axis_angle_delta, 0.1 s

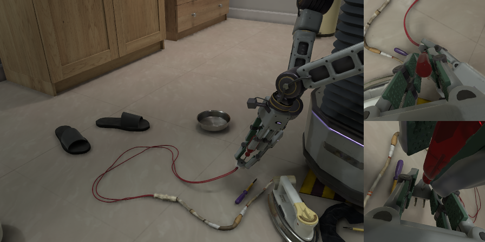R 481 -207 105, 80 3 -59, 30 -88 37, 33. L 470 -173 190, 18 -32 -93, -38 -89 24, 24. Camera 1084 489 756, -41 -77 -49, -88 48 -2

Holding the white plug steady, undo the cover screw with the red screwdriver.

right position: 0.0 0.0 0.0; gripper: 0.1
left position: 0.0 0.1 0.0; rotation: 0.18 -0.32 -0.93 22.0; gripper: 0.0
